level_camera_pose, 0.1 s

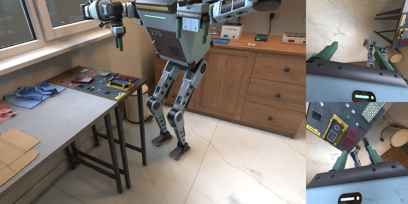R -208 335 1180, 1 100 0, -42 1 91, 61. L 140 194 790, 0 100 0, -68 0 74, 110. Base. Camera 1288, -1 52 85, 100 3 0
R448584545501600500458501591061 L535548447500600500432500574110 B500500500

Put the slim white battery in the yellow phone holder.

R435589550500600500476500597061 L535549447500600500432500574110
